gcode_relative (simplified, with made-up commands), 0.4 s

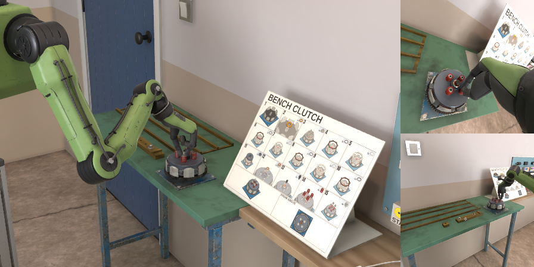R 423 -331 99, 0 0 -100, 69 -72 0, 0, tips 11 36 124, 19 55 125, 6 44 70, -10 41 62. Base. Camera -763 -1397 844, 70 59 -40, 65 -76 1

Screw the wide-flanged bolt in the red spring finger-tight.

G91 G1 X0.0 Y0.0 Z0.0 A0.0 B0.0 C0.0 S5.5
M100 (thumb) -6.2 -22.5 6.5
M100 (index) -3.4 21.0 6.9
